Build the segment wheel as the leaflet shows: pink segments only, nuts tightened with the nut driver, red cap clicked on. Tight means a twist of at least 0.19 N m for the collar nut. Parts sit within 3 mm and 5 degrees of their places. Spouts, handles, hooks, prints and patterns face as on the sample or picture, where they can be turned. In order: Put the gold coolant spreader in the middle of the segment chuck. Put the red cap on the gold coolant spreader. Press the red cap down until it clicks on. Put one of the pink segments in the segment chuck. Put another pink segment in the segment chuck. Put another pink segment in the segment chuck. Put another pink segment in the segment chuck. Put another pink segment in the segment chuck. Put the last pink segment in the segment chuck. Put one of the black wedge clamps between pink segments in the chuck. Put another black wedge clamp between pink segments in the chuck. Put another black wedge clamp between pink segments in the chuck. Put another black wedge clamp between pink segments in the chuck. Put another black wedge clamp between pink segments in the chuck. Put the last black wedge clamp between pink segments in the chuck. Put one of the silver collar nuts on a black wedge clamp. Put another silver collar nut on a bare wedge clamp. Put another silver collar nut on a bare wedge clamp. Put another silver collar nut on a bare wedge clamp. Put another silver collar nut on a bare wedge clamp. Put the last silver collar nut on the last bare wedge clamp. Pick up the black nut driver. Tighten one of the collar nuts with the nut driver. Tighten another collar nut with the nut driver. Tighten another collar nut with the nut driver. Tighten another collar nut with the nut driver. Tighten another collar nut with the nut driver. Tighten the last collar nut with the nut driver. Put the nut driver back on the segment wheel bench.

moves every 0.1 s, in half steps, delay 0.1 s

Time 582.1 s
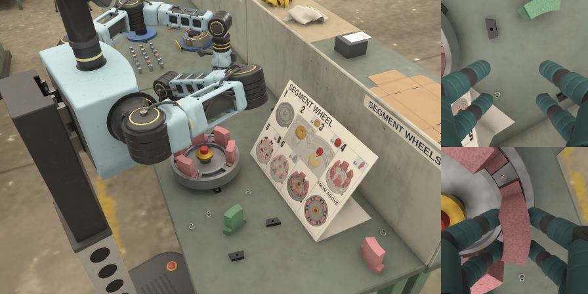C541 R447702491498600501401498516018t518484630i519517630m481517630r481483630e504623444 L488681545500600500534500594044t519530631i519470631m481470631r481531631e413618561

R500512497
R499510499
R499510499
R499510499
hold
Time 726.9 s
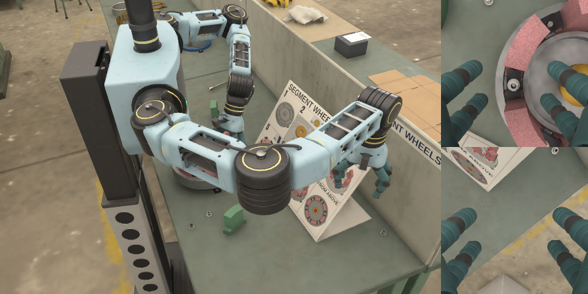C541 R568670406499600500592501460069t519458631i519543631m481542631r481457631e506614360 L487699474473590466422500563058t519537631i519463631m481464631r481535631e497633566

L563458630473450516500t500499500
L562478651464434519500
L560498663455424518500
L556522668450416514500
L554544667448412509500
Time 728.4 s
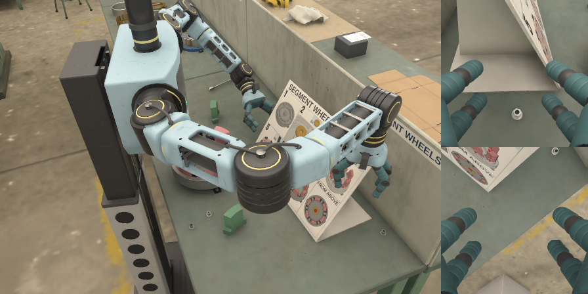C541 R567670406499600500592500460069t519458631i519543631m481542631r481457631e506614360 L522711521532545417407500464056t519536631i519463631m481464631r481536631e451635591

L499498496500498500500
hold
L499498497
hold
L499502497500498500500t500490500i500509500m500510500r500491500
L495510496500492500500t500488500i500512500m500512500r500488500
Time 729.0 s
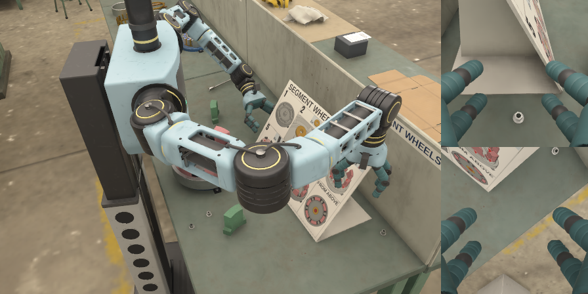C541 R567670406499600500592500460069t519458631i519543631m481542631r481457631e506614360 L522711521533545417407500463056t519536631i519463631m481464631r481536631e452635590

L493520495500484500500t500488500i500512500m500512500r500488500
L491526495500478500500t500488500i500512500m500512500r500487500
L491532497500476500500t500498499i500504499m500503499r500496499
L491534497500476500500t500496499i500506498m500506499r500494498
L492536499500476500500t500499500i500503500m500502500r500498500
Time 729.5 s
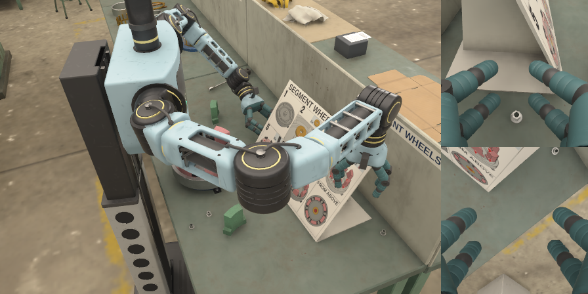C541 R567670406499600500592501460069t519458631i519543631m481542631r481457631e506614360 L522714520541545421411500454026t519520631i519478631m481478631r481521631e448639590

L492536499500480500500t500496500i500505499m500505499r500494499
L494534500
L496530501i500501501m500501501r500499501e484534486
L498526499500496500500i500502500m500501500r500499500e488530487
L498518499t500500501i500500501m500500501r500501501e489524490
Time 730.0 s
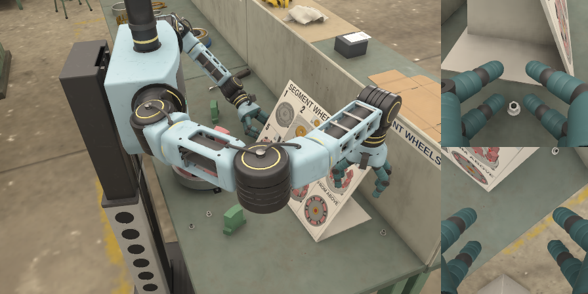C541 R567670406499600500592501460069t519458631i519543631m481542631r481457631e506614360 L521721520549545426417500445019t519517631i519482630m481482630r481517630e443646588

L498512499t500498500i500503499m500502499r500497499
Lt500500501i500500501m500501500r500500501
hold
Lt500501500m500500501
L498500499
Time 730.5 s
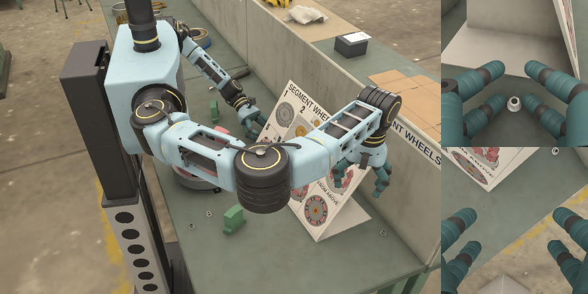C541 R567670406499600500592500460069t519458631i519543631m481542631r481457631e506614360 L521724520550545426417499444018t519517631i519483632m481483631r481517632e441649586

hold
Lr500500499
hold
hold
L497498497
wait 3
L497500501t500497500i500505499m500504500r500497500
Lt500495500i500506499m500505500r500496500
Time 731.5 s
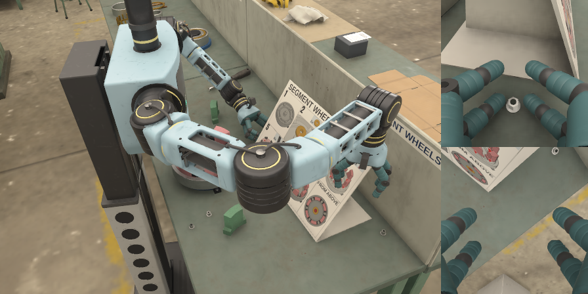C541 R567670406499600500592500460069t519458631i519543631m481542631r481457631e506614360 L521724520550545426417499444018t519517631i519483632m481483631r481517631e441649586

Li500506500m500505500
L497500501t500495500i500505500m500505500r500496500
Lt500495500i500505500m500505500r500496500
Lt500495500i500505500m500505500r500496500
L498500499t500495500i500505500m500500499r500501500
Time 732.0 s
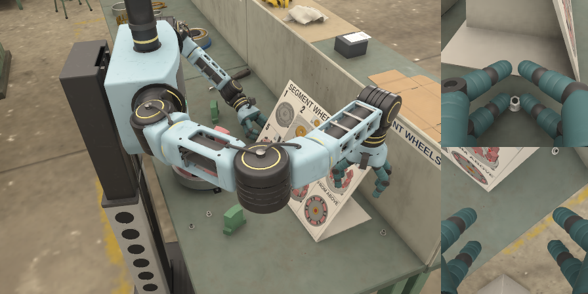C541 R567670406499600500592500460069t519458631i519543631m481542631r481457631e506614360 L521724520550545426417499444003t519510631i519491631m481489632r481513631e441649586

Lt500495500i500505500m500500499
Lt500495497i500509496m500512495r500489496
Lt500487492i500521487m500525487r500475488
Lt500492495i500514492m500518493r500483493
Lt500499499i500503498m500506498r500494498
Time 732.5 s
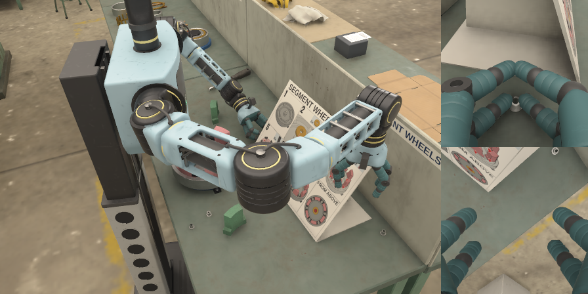C541 R567670406499600500592500460069t519458631i519543631m481542631r481457631e506614360 L521724520550545426417499444000t519506630i519495630m481491631r481512631e441649586

Lt500509501i500492500m500505498r500495498
Lt500511501
Lt500509501i500491501
Li500493501
hold
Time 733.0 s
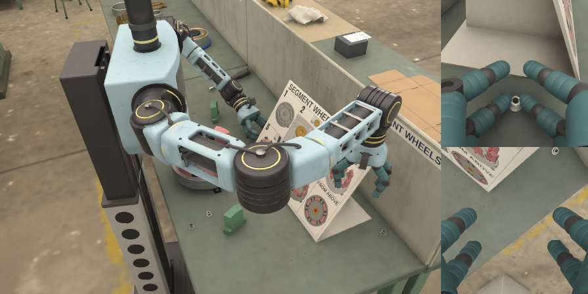C541 R567670406499600500592500460069t519458631i519543631m481542631r481457631e506614360 L521724520550545426417499444013t519516631i519487631m481490631r481512631e441649586

hold
hold
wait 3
L502494507500516500500e507506498
L504490514500532500500
L503486520500542500500e522516493
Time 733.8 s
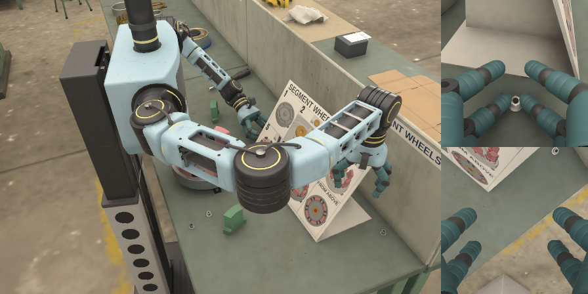C541 R567670406499600500592500460069t519458631i519543631m481542631r481457631e506614360 L521724520549545425416499445017t519517631i519484631m481490631r481512631e441650586

L503488522500542500500
L500492517500532500500
hold
hold
hold
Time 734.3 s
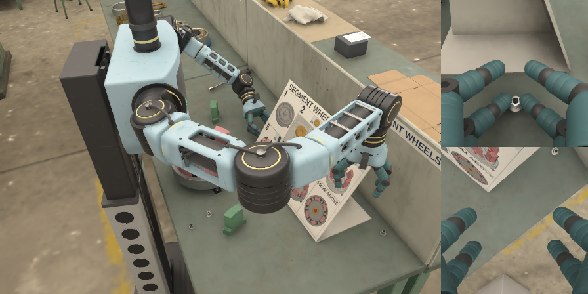C541 R568670406499600500592500460069t519458631i519543631m481542631r481457631e506614360 L522722523530545416406500466017t519517631i519484631m481490631r481512631e445652585

hold
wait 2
L498502499
L498506499
L498510499
L498510499
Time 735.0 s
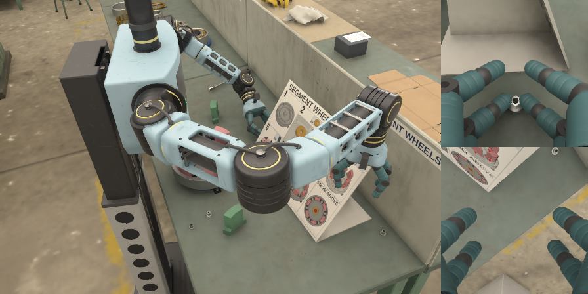C541 R567670406499600500592500460069t519458631i519543631m481542631r481457631e506614360 L522722523529545415406500467017t519517631i519484631m481490631r481512631e445652585

L498510499
L498510499
L498508499
L498506499502500501500
L498498499500500500500
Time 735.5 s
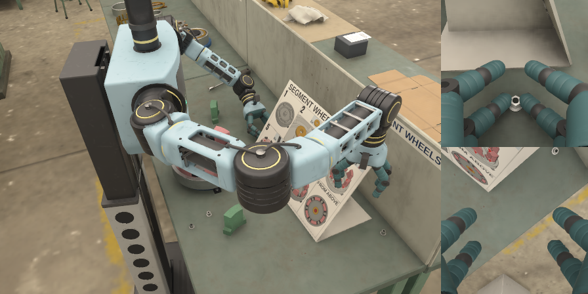C541 R567670406499600500592500460069t519458631i519543631m481542631r481457631e506614360 L522724523529545415406500467017t519517631i519484631m481490631r481512631e446654584

hold
L498498499500500500500
hold
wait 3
E496511
E488534
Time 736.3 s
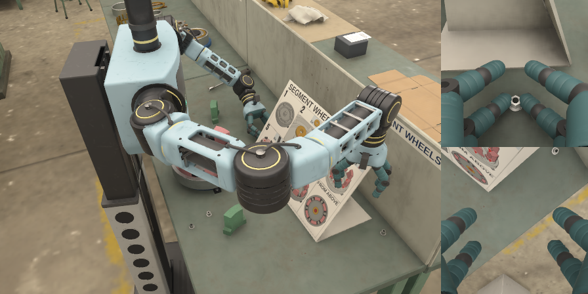C541 R567670406499600500592500460069t519458631i519543631m481542631r481457631e506614360 L522724523529545416406500467017t519517631i519484631m481490631r481512631e446654584

E481556
E478563
E483549
hold
hold
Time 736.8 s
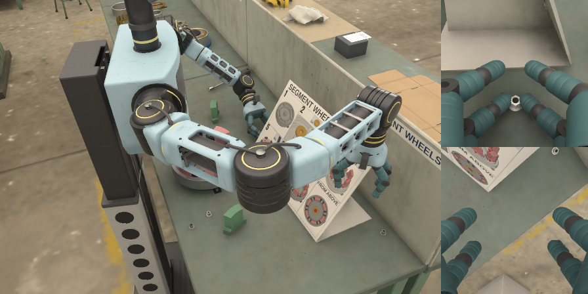C541 R567670406499600500592500460069t519458631i519543631m481542631r481457631e506614360 L522724523529545416406500467017t519517631i519484631m481490631r481512631e446654584

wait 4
Lm500505498r500495498
L498500500m500502499r500498499
Lt500501500i500499500m500499500r500501500
L498498500t500503500i500497500m500497500r500503500
L498496500t500505500i500495500m500495500r500505500
L498490500502500500500t500511500i500489500m500483500r500514500
L498480500506500501500t500508500i500491500m500485500r500512500
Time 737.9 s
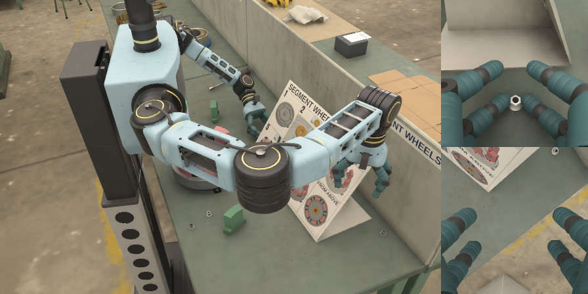C541 R567670406499600500592500460069t519458631i519543631m481542631r481457631e506614360 L522724523529545416406500467022t519519631i519481631m481488631r481515631e446654584

L499468498516500504500i500494500
L499460496531500510500
L500454492546502515500
L502452490555500520500
L504452491559500521500
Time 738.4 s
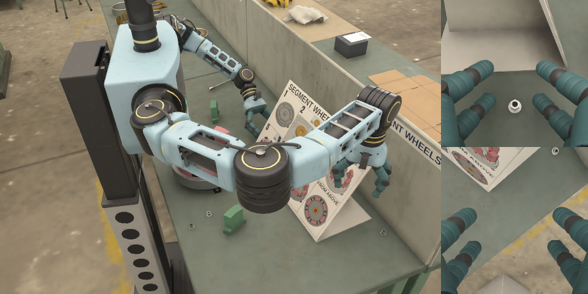C541 R567670406499600500592500460069t519458631i519543631m481542631r481457631e506614360 L522719523526557422405500468038t519527631i519473631m481473631r481527631e447646588

L506456491553498517500
L506464493546498513500
L505476497531496508500
L504486499517498504500
hold
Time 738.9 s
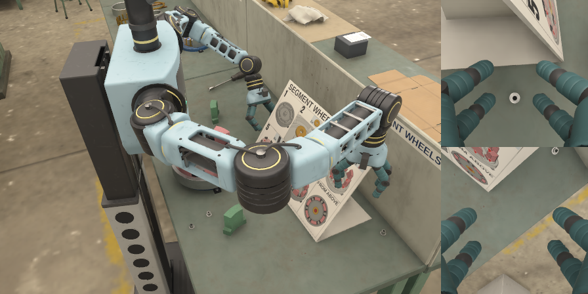C541 R567670406499600500592500460069t519458631i519543631m481542631r481457631e506614360 L522712521518582446405500468038t519527631i519473631m481473631r481527631e451640589

hold
hold
L498500500
L496502499t500494500i500506500m500506500r500495500
L496514499t500490500
L494528499500498500500t500495500r500495500
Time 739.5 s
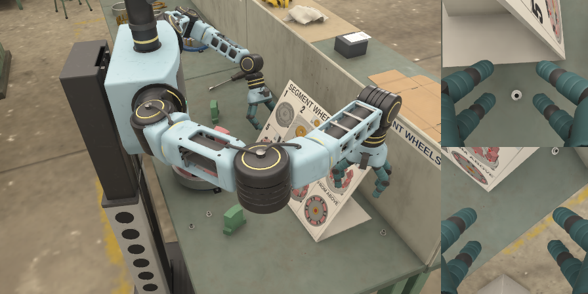C541 R567670406499600500592500460069t519458631i519543631m481542631r481457631e506614360 L523712522518584448406500467036t519526631i519474631m481473631r481526631e452640589

L495542497t500495500i500506500m500506500r500495500
L495550497t500497500i500505500m500505500r500495500
L495552497t500498499i500502499m500502499r500498499
L494548499t500496498i500506498m500506498r500494498
L496540499t500499500i500501500m500502500r500498500
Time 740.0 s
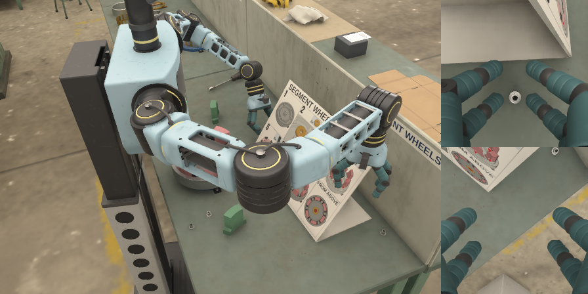C541 R567670406499600500592500460069t519458631i519543631m481542631r481457631e506614360 L522719521518584449406500466019t519518631i519482631m481481631r481519631e453644588

L498530501t500500501
L498518500m500499501
hold
hold
hold
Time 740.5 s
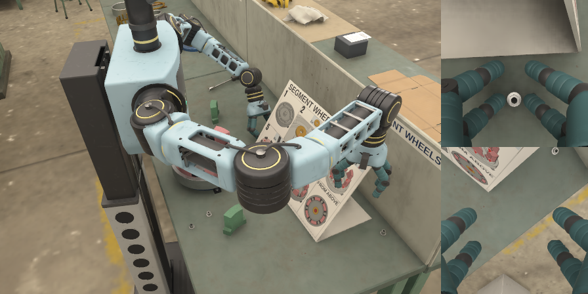C541 R567670406499600500592500460069t519458631i519543631m481542631r481457631e506614360 L522725521518584449406500466018t519517631i519483631m481483631r481517631e453646587

hold
L498500500t500494500i500505500m500505500r500495500
hold
Lt500494500i500505500m500505500r500495500
L498500500t500494500i500505500m500505500r500495500
Lt500494500i500505500m500505500r500495500
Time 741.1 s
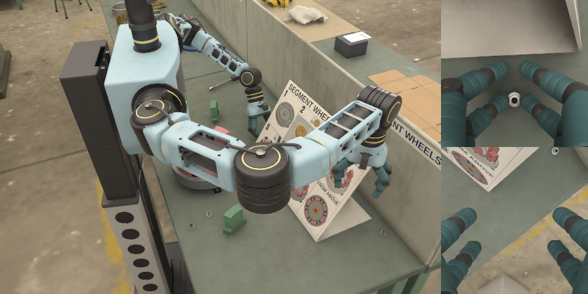C541 R567670406499600500592501460069t519458631i519543631m481542631r481457631e506614360 L522725521518584449406500466007t519511631i519487631m481488631r481513631e453647587

Lt500494500i500505500m500501500r500499500
Li500505500r500501500
Lt500499499i500502499m500504499r500497499
Lt500493496i500511494m500514494r500486494
Lt500497498i500505497m500507497r500492497
Li500504498
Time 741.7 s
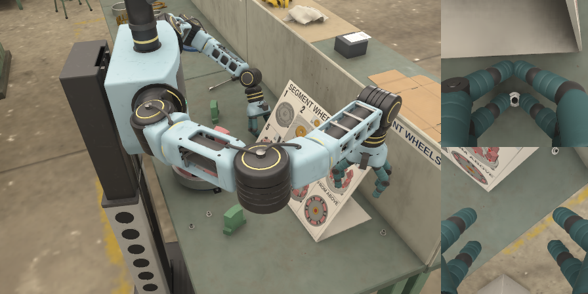C541 R567670406499600500592501460069t519458631i519543631m481542631r481457631e506614360 L522725521518584449406500466000t519505631i519493631m481489631r481511631e453647587

Lr500494498
Lt500510501i500491501
Lt500514500i500492500
Lt500514500i500492500
Lt500516500i500491500
Lt500517500i500490501
Li500489501
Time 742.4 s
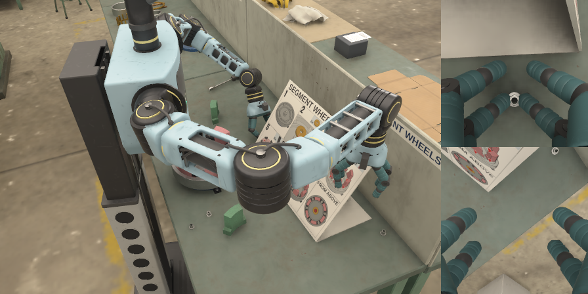C541 R567670406499600500592500460069t519458631i519543631m481542631r481457631e506614360 L522725521518584449406500466021t519521631i519484631m481489631r481511631e453647587

Li500489500
Li500490500
hold
hold
hold
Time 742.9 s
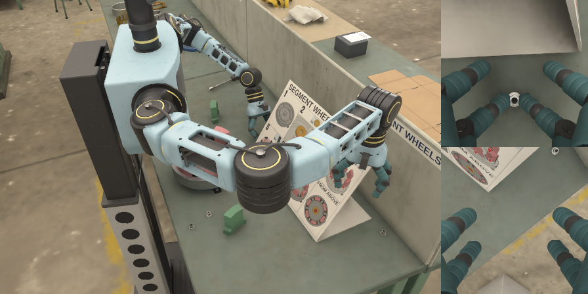C541 R567670406499600500592500460069t519458631i519543631m481542631r481457631e506614360 L522725521518584449406500466048t519534631i519469631m481489631r481511631e453647587

L489482502500502500500
L478466505500508500500
L465458508500524500500
L454458509500544500500
L446460511500568500500
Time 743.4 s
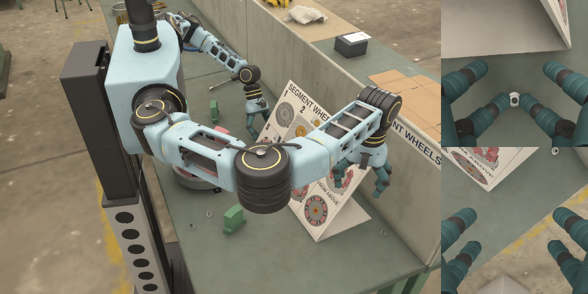C541 R568670406499600500592501460069t519458631i519543631m481542631r481457631e506614360 L519722522516584448405500470049t519534631i519468631m481489631r481511631e452644588

L438458510500586500500
L437454505500600502500
L438452501498606501500
L441450498498610501500
L444450494498610501500
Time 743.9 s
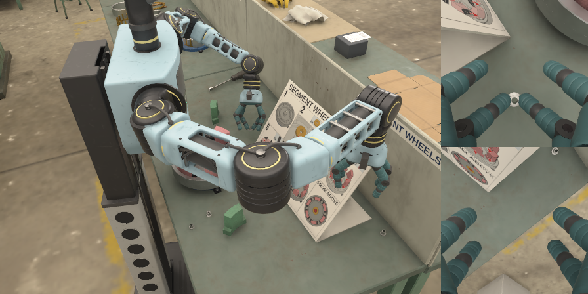C541 R567670406499600500592500460069t519458631i519543631m481542631r481457631e506614360 L508714523487584448403500524050t519534631i519468631m481489631r481511631e453641589

L449448492500612502500
L454448487501612502500e564528474
L459446482502612500500
L464444479502612500500
L468444472500612500500e589516456
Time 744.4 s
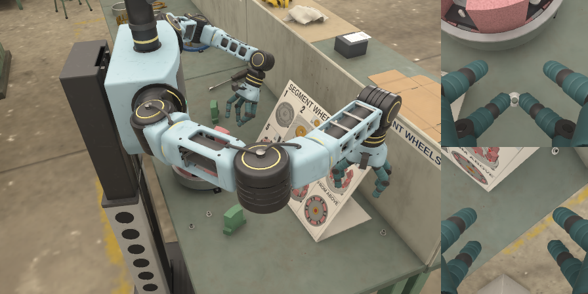C541 R567670406499600500592500460069t519458631i519543631m481542631r481457631e506614360 L497704522455584469444500583050t519534631i519468631m481489631r481511631e462645585

L473442467500612502500e602494453
L479442458502612500500e619470445
L485446453502610500500e625452436
L491452444502610500500e631434421
L495462437502608500500e630418404
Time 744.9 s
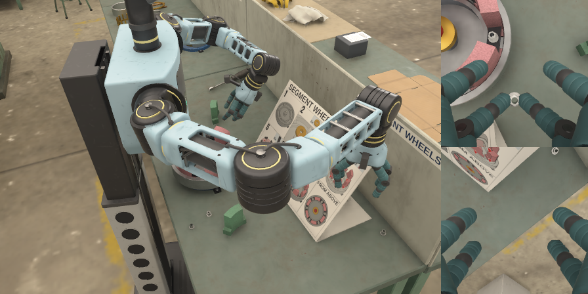C541 R567670406499600500592500460069t519458631i519543631m481542631r481457631e506614360 L492693516447584508516501599050t519534631i519468631m481489631r481511631e481644576

L496482431502608500500e625410386
L495504429502606500500e609414374
L488524437500596500500e585426370
L483538451500584500500e562440381
L479542466500566500500e540466405
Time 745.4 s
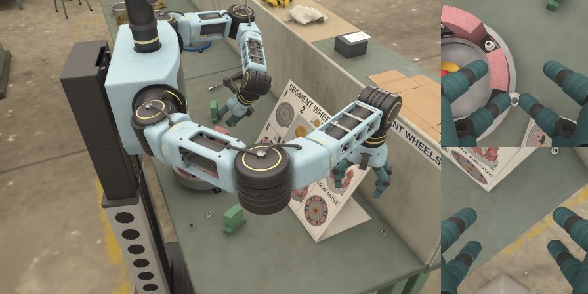C541 R568670406499600500592501460069t519458631i519543631m481542631r481457631e506614360 L492690503465584542577500563050t519534631i519468631m481489631r481511631e505629555

L480538479500548500500e524486436
L484526488498530500500
hold
L494506499
hold
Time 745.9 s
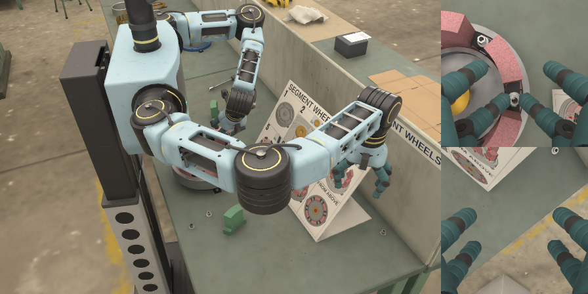C541 R567670406499600500592501460069t519458631i519543631m481542631r481457631e506614360 L489697498481584551594500535050t519534631i519468631m481489631r481511631e510625541

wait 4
L497500503
hold
hold
hold
L498500501
L498504501
L498508501
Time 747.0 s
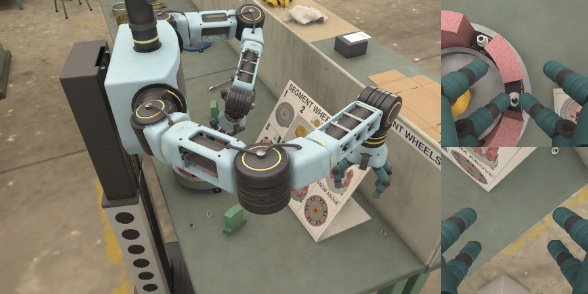C541 R568670406499600500592501460069t519458631i519543631m481542631r481457631e506614360 L489697498481584551594500534050t519534631i519468631m481489631r481511631e510625541

L498512501
L498514501
L498514501
L500514502
L500514502
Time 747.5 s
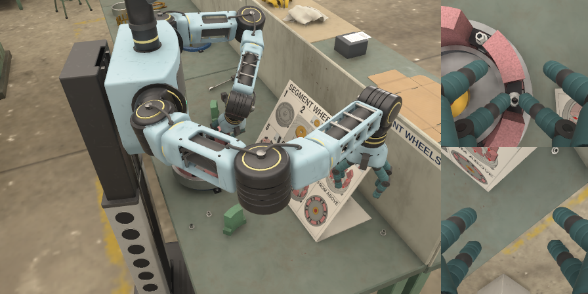C541 R568670406499600500592501460069t519458631i519543631m481542631r481457631e506614360 L489700498481584551594500534050t519534631i519468631m481489631r481511631e510626541

L498516501
L498516501
L498514501
L498514501
L498514501
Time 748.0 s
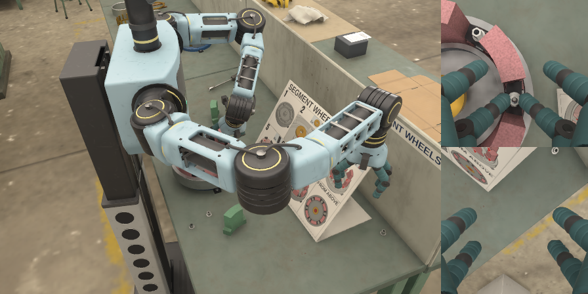C541 R568670406499600500592501460069t519458631i519543631m481542631r481457631e506614360 L489703498481584551594500534050t519534631i519468631m481489631r481511631e510628540

L498514501
L498514501
L498514501
L498514501
Li500498500
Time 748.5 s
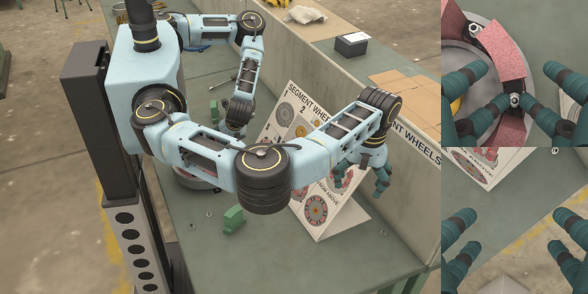C541 R568670406499600500592501460069t519458631i519543631m481542631r481457631e506614360 L489705498481584551594500534050t519534631i519468631m481489631r481511631e510630540

hold
L498498501
hold
hold
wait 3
R473490500 L500500502m500504499r500496499
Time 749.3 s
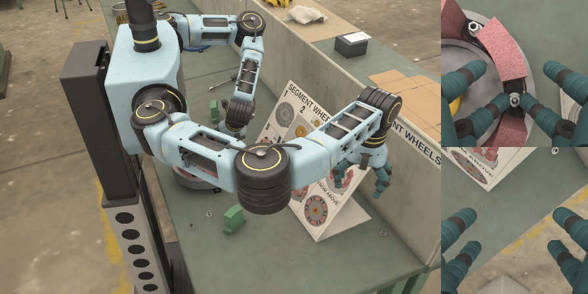C541 R568670406499600500592501460069t519458631i519543631m481542631r481457631e506614360 L489706498481584551594500534051t519534631i519466631m481489631r481511631e510630540

R449484498 Lm500501500r500499500
R431488496500502498500 Lt500502500i500498500m500498500r500502500
R429498495 Lt500504500i500496500m500496500r500504500
R447504497 L497496503t500508500i500492500m500489499r500512499
L497492503500498500500t500506500i500494500m500476499r500524499
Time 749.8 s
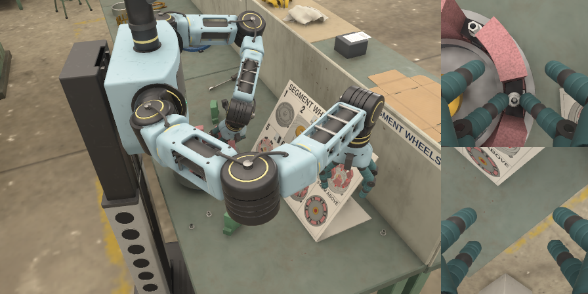C541 R558668405501600500592500460069t519458631i519543631m481542631r481457631e501614355 L489706498481584551594500534056t519536631i519464631m481486631r481514632e510630540

L499480504498492500500t500501500i500499500m500479500
L500468502495482497500t500496500i500503500r500515500
L499458504489464493500r500506500
L499452504482444489500
L499448506477426484500
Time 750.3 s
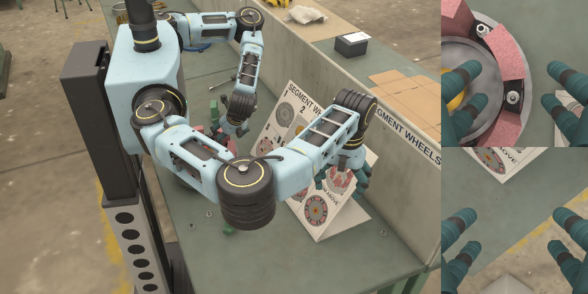C541 R556669405500600500591500459069t519458631i519543631m481542631r481457631e499615353 L489701498478586546589499545058t519537631i519463631m481465631r481536631e509628543

L499446506476414482500
L499446506479412478500
L499452506480418479500e449470584
L497470503486430480500e455480567
L497488503490446483500e463492549
